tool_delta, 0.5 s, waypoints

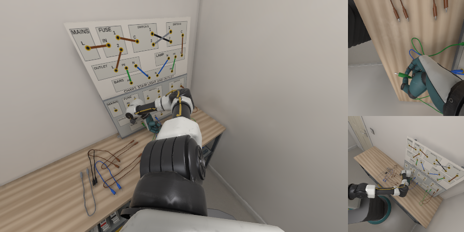R -80 594 494, 92 32 -23, -32 95 4, 1, tips 18 35 106, 19 55 107, 6 45 63, -10 42 56, -22 42 51. Base. Head -84 43. Camera 750, 0 68 73, 100 0 0

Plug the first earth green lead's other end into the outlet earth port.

R499503455484519570499t501508496i501492496m500499500r500499500l500500500 E501500
